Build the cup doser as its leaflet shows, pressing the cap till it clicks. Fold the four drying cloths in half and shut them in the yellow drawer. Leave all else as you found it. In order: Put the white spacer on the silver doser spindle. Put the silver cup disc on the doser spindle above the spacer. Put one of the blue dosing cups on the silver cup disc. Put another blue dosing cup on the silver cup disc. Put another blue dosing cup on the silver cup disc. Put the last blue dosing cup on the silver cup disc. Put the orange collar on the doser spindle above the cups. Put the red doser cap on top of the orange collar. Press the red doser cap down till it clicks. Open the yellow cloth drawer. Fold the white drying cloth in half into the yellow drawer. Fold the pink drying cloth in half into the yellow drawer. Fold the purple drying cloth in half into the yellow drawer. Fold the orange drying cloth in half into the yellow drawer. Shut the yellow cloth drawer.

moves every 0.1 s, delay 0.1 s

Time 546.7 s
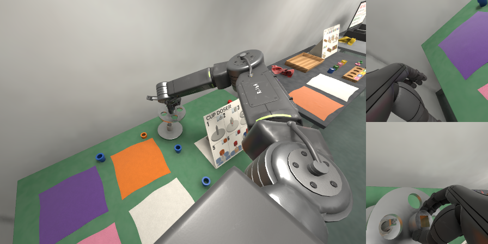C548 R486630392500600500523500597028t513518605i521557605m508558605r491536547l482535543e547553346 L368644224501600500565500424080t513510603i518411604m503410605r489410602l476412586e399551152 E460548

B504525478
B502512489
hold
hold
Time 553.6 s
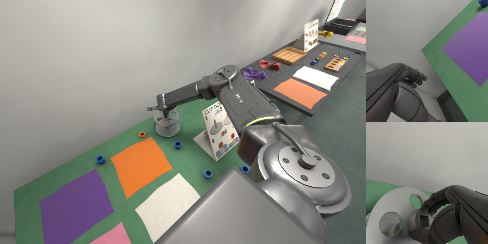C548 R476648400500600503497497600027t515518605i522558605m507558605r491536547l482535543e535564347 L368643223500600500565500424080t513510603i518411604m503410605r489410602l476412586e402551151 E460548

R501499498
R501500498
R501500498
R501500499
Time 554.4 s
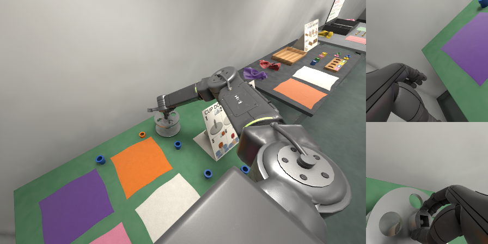C548 R476650400500600503497497600027t515518605i522558605m507558605r491536547l482535543e535565347 L368643223500600500565500424080t513510603i518411604m503410605r489410602l476412586e402551151 E460548

R501501498
R501502498
R501502498
R501502498
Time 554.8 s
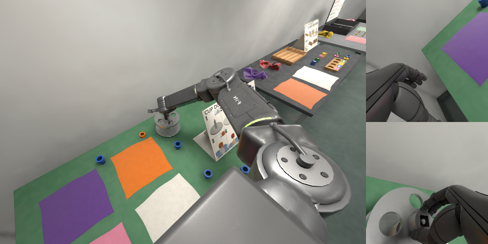C548 R476652400500600503497497600027t515518605i522558605m507558605r491536547l482535543e534566346 L368643223500600500565500424080t513510603i518411604m503410605r489410602l476412586e402551151 E460548

R501502498
R501502498
R501503498
R501503498
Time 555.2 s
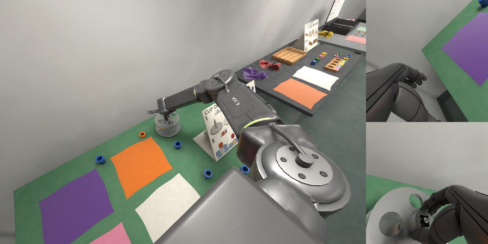C548 R476654400500600503497497600027t515518605i522558605m507558605r491536547l482535543e534567346 L368643223500600500565500424080t513510603i518411604m503410605r489410602l476412586e402551151 E460548

R501503498
R501502498
R501502498t503541481
R501502498
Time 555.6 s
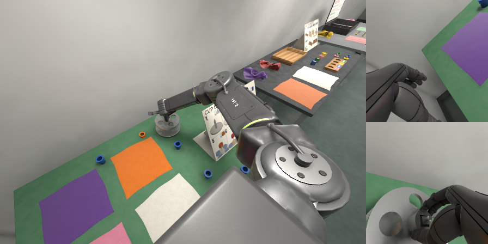C548 R476656400500600503497497600027t515518605i522558605m507558605r491536547l482535543e533569346 L368643223500600500565500424080t513510603i518411604m503410605r489410602l476412586e402551151 E460548

R501502498
R501503499
R501503499
R501502499
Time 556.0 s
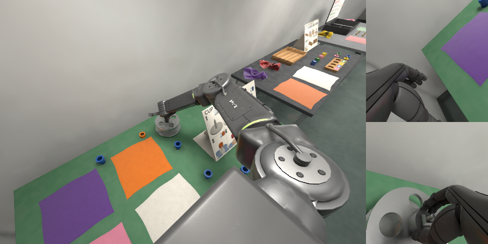C548 R476658400500600503497497600027t514518605i522558605m507558605r491536547l482535543e532570345 L368643223500600500565500424080t513510603i518411604m503410605r489410602l476412586e402551151 E460548

R501500499
R501499498
R501499498
R501499498
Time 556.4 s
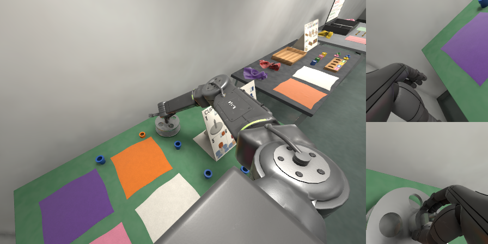C548 R476659400500600503497497600027t514518605i522558605m507558605r491536547l482535543e531571345 L368643223500600500565500424080t513510603i518411604m503410605r489410602l476412586e402551151 E460548

R501500499
hold
R501499499
R501499498
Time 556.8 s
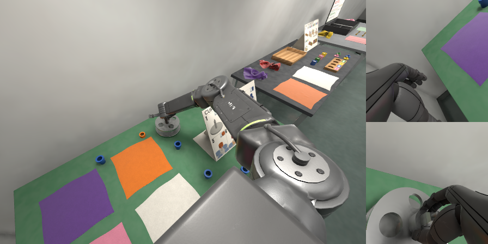C548 R476660400500600503497497600027t514518605i522558605m507558605r491536547l482535543e531572345 L368643223500600500565500424080t513510603i518411604m503410605r489410602l476412586e402551151 E460548

R501500498
hold
R501501499
R501502499
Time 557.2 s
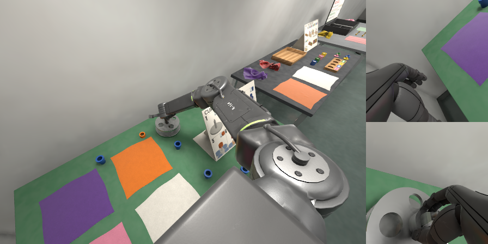C548 R476661400500600503497497600027t514518605i522558605m507558605r491536547l482535543e530572345 L368643223500600500565500424080t513510603i518411604m503410605r489410602l476412586e402551151 E460548

R501497499
hold
hold
hold
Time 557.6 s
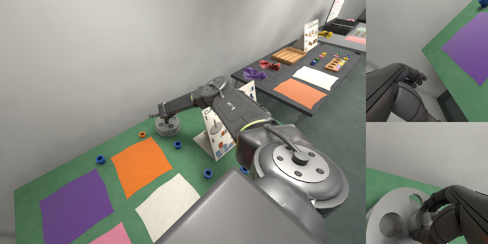C548 R476660400500600503497497600027t514518605i522558605m507558605r491536547l482535543e530572345 L368643223500600500565500424080t513510603i518411604m503410605r489410602l476412586e402551151 E460548

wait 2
R501499499t503530489i496484495m499486494
Rt501509498i499495499m500496499
Rt500499500i500501500m500501500
Rt500499500i501501500m500501500
Rt500499500i500502500m500502500
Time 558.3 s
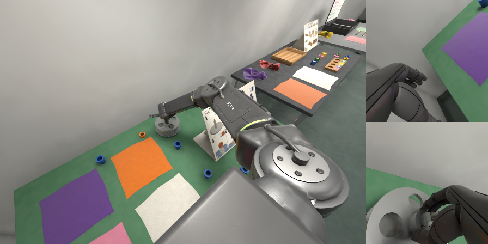C548 R476660400500600503497497600030t514516605i522559606m507559606r491536547l482535543e530572345 L368643223500600500565500424080t513510603i518411604m503410605r489410602l476412586e402551151 E460548

Rt500498500i500502500m500502500
R501500499t500495499i499506499m500505499r500500501l500500501
Rt499492499i499510499m499510499l500499503
Rt499492500i499510500m499510500r500498505l500498505
Rt499495500r500499503
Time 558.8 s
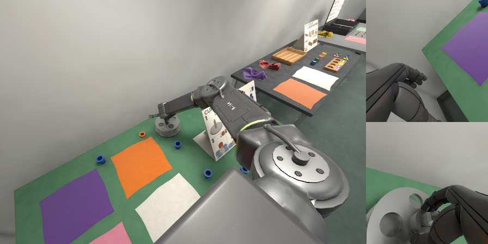C548 R476660400500600503497497600043t514511604i521566605m507566605r491536548l482534544e530572345 L368643223500600500565500424080t513510603i518411604m503410605r489410602l476412586e402551151 E460548

Rt499498500l500500503
Ri499500500r500500502l501500502
hold
Rt500501500l501500501
Rr500500502l500500501
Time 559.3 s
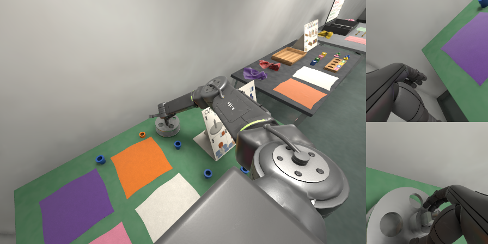C548 R476661400500600503497497600053t513506604i520572605m506572606r492534553l482533549e530572345 L368643223500600500565500424080t513510603i518411604m503410605r489410602l476412586e402551151 E460548

hold
Rr500500502
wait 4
R501500500
hold
hold
hold
R501492499
R502483499
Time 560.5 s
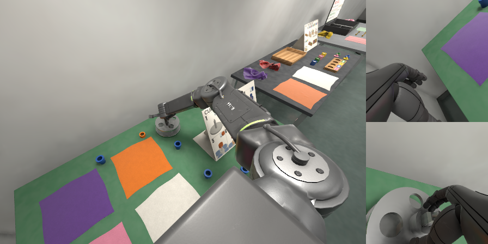C548 R476661400500600503497497600053t513507604i520572605m506572606r492534555l482533550e530572345 L368643223500600500565500424080t513510603i518411604m503410605r489410602l476412586e402551151 E460548

R502472500
R502467499
R501466499
R502470496
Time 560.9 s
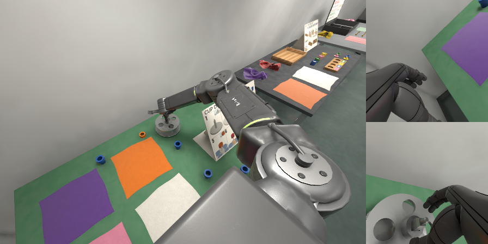C548 R476654400500600503497497600053t513507604i520572605m506572606r492534555l482533550e533568347 L368643223500600500565500424080t513510603i518411604m503410605r489410602l476412586e402551151 E460548

R504477487499500500500
R507482476498500501500
R510487466
R512491460
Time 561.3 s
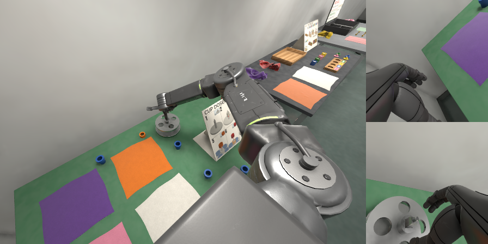C548 R477644396500600502497498600053t513507604i520572605m506572606r492534555l482533550e539562348 L368643223500600500565500424080t513510603i518411604m503410605r489410602l476412586e402551151 E460548

R512495462498500500500
R510497467
R506499479
R503500489
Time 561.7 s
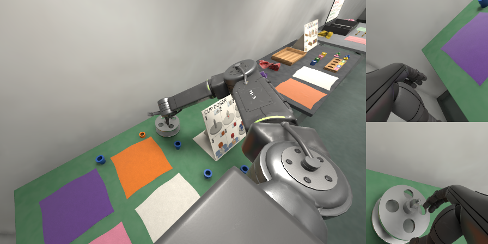C548 R480643384499600501497499600053t513507604i520572605m506572606r492534555l482533550e546560348 L368643224500600500565500424080t513510603i518411604m503410605r489410602l476412586e401551151 E460548

hold
hold
hold
hold
R504502496t500497500i500503500m500502500
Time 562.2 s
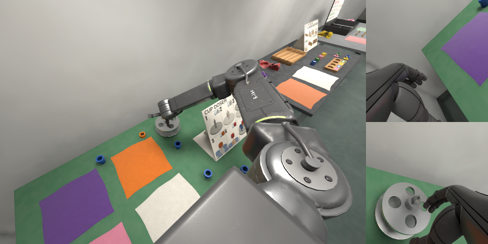C548 R481643382499600500497500600053t513507604i520572605m506572606r492534555l482533550e547560347 L368643224500600500565500424080t513510603i518411604m503410605r489410602l476412586e402551151 E460548

R506506492500499500500
R509511487500498500500
R512515483500497500500
R515518478500496500500
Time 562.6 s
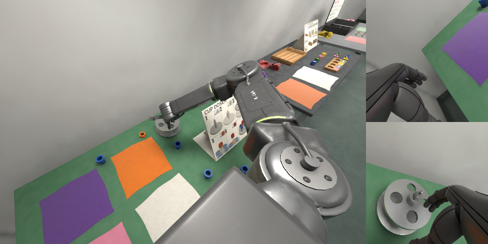C548 R483645380500600500496500600058t513504604i520575605m506574605r492534555l482533550e548561347 L368643224500600500565500424080t513510603i518411604m503410605r489410602l476412586e402551151 E460548

R516520476500496500500
R518522474500495500500e508506498
R517522474500495500500e507506498
R516521475500495500500e509509497
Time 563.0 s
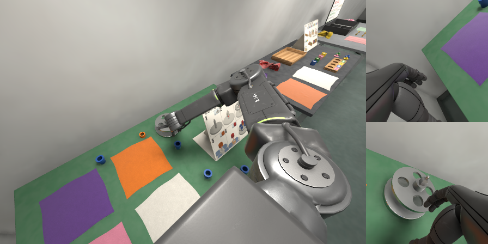C548 R488652372500600501491499600058t513504604i520575605m506574605r492534555l482533550e551563347 L368643224500600500565500424080t513510603i518411604m503410605r489410602l476412586e401551151 E460548

R515519478e508509497
R513516481499497500500
R510512486
R506507491500498500500
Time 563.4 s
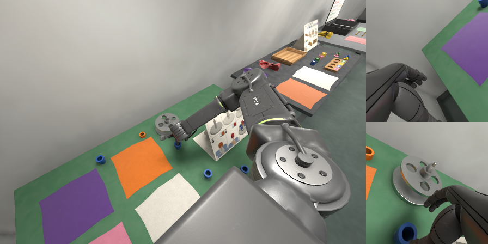C548 R492658366500600500487500599058t513504604i520575605m506574605r492534555l482533550e554566346 L368643224500600500565500424080t513510603i518411604m503410605r489410602l476412586e401551151 E460548

hold
hold
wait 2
R501503500t500502500i500498500m499499500
R501508500
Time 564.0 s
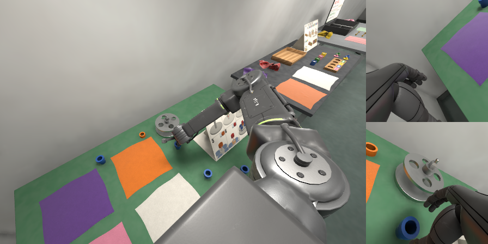C548 R493660364500600500485500599058t513504604i520575605m506574605r492534555l482533550e555567345 L368643224500600500565500424080t513510603i518411604m503410605r489410602l476412586e401551151 E460548

R501514500m500499500
R501517500
R502519500
R502519501499500500500
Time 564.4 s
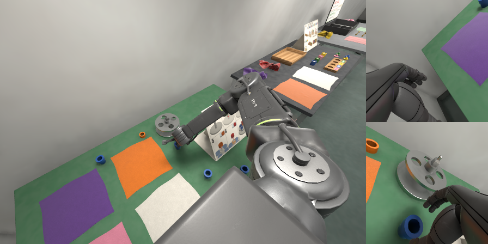C548 R493663364500600500485500599055t513506604i520573605m505573606r492534555l482533550e553569345 L368643224500600500565500424080t513510603i518411604m503410605r489410602l476412586e401551152 E460548

R501518500
R501514500
R501509500
hold
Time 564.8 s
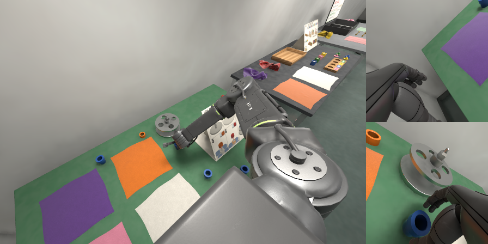C548 R493670364500600499485501599055t513506604i520573605m506573606r492534555l482533550e551572345 L368643224500600500565500424080t513510603i518411604m503410605r489410602l476412586e401551151 E460548

hold
hold
Rt500504500i500497500m500497500
Rt500506500i500495500m500495500
Ri500495500m500495500
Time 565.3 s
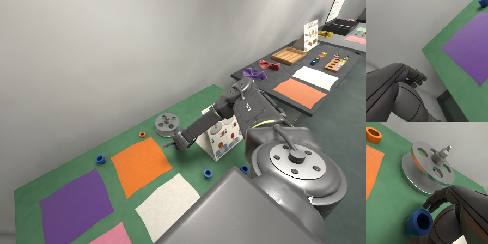C548 R493671364500600499485501599051t513508604i520571605m505572606r492534555l482533550e550573345 L368643224500600500565500424080t513510603i518411604m503410605r489410602l476412586e401551151 E460548

Rt500505500i500495500m500495500
Rt500504500i500495500m500495500
Rt500504500i500495500m500494500
Rt500504500i500495500m500494500
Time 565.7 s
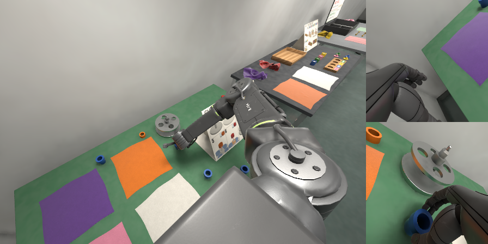C548 R493671364500600499485501599040t513513604i520565605m505566606r492534555l482533550e550573345 L368643224500600500565500424080t513510603i518411604m503410605r489410602l476412586e401551151 E460548

Rt500504500i500495500m500494500
Rt500499500i500501500m500494500
Rt500508499i500497499m500496498
Rt501518496i499492498m500493497r500500497l501500498
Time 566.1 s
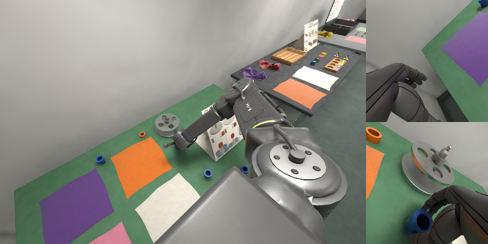C548 R493671364500600499485501599035t513513604i520562605m505560606r492534555l482533550e550573345 L368643224500600500565500424080t513510603i518411604m503410605r489410602l476412586e401551151 E460548

Rt501523495i499490498m499492497
Rt501517497i499493499m499493498
Rt501518496i499491498m500492497r500500498l501500498
Rm500491497r500500498
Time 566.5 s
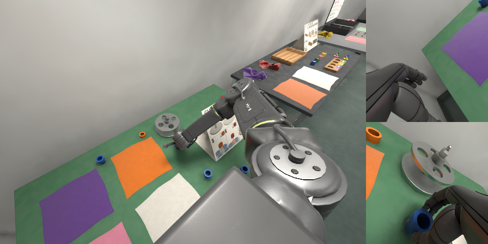C548 R493671364500600499485501599032t513516604i520562605m505560605r492534553l483533548e550573345 L368643224500600500565500424080t513510603i518411604m503410605r489410602l476412586e401551151 E460548

Ri499490498r500500498l500500498
Rt501519496r500500498l500500498
Rr500500498
Rt501520495i499490498m500490497r500500498l500501498
Rr500501498
Rt502521495i499489498
R501496499l500501499
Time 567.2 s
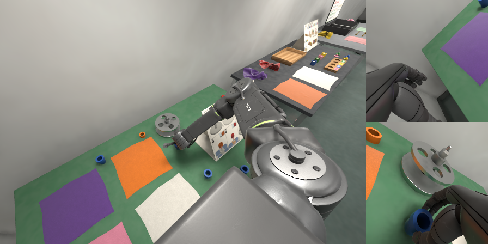C548 R493671364500600499485501599032t513516604i520561605m505560605r492534548l482534544e550573345 L368643224500600500565500424080t513510603i518411604m503410605r489410602l476412586e401551151 E460548

R501490499t502522495r500501499
R501481500t502522494m500489496
R501473500t502523494i499488497
R501468500500501500500r499501499
